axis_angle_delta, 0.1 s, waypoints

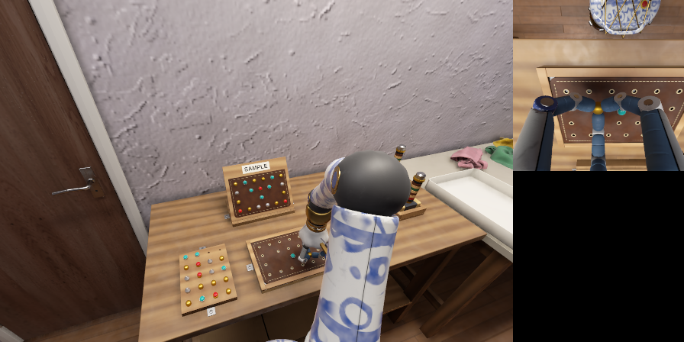R 413 -195 51, -1 1 -100, 52 86 0, 11, tips 0 -14 131, 11 6 132, -12 6 132. Base. Camera 24 123 729, 78 -26 -57, -32 -95 0

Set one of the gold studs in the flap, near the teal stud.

position: -0.6 -1.6 -0.2; rotation: -0.99 -0.16 -0.04 1.1; gripper: 0.0; thumb: 0.0 0.8 -0.5; index: -1.1 -0.6 -0.8; middle: 1.1 -0.6 -0.8
base: 0.0 0.0 0.0
